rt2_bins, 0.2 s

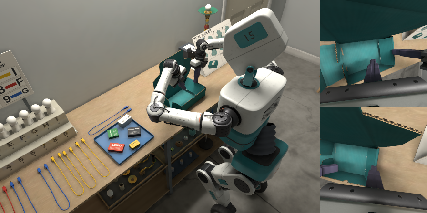R 478 -127 838, 2 15 -99, -1 -99 -15, 0. L 469 9 865, 0 -43 -90, -1 -90 43, 0. Base. Camera -308 919 1858, 54 -48 -69, -71 -71 -6

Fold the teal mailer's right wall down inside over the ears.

0 128 128 128 128 128 128 255 128 104 119 101 128 126 254 128 128 128
